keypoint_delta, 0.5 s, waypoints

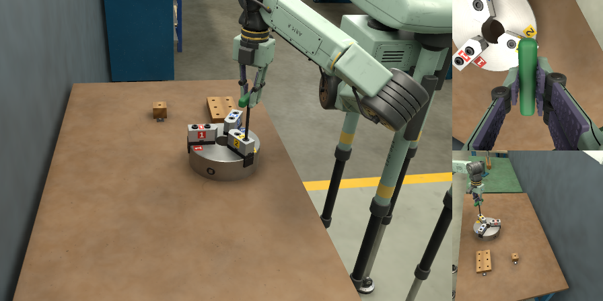R 82 483 966, 0 100 0, 87 0 -49, 17. Base. Camera 1544, 3 55 83, 100 -5 0

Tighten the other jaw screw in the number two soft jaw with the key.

R499501501533500502464500499 B500500500
